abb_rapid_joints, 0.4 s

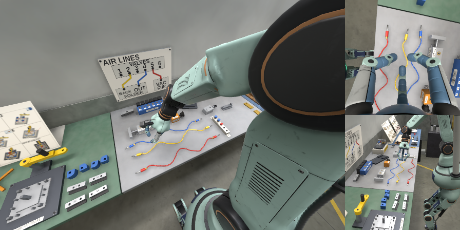R joints -5 2 127 38 43 -2, 355 138 1029, 6 44 -90, 93 -34 -10, 27, tips 0 -22 146, 18 10 146, -18 10 146. Torso joints 273. Base. Head -25 48. Camera 44 177 1521, 61 -28 -74, -42 -91 0
MoveAbsJ [-4.7,2.1,126.9,37.8,43.4,-1.9], vmax, fine, tool0;
g_MoveTo 26.7;
Set_thumb [0.0,-21.8,146.3];
Set_index [18.4,10.4,146.0];
Set_middle [-18.4,10.4,146.0];
Set_torso [273.4];
Set_base [0.0,0.0,0.0];
Set_head [-25.0,48.1];

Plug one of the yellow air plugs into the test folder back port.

MoveAbsJ [-3.2,6.0,128.8,48.0,41.4,3.3], vmax, fine, tool0;
g_MoveTo 27.3;
Set_thumb [0.0,-22.0,146.1];
Set_index [18.9,10.6,146.2];
Set_middle [-18.9,10.6,146.2];
Set_head [-24.9,48.0];
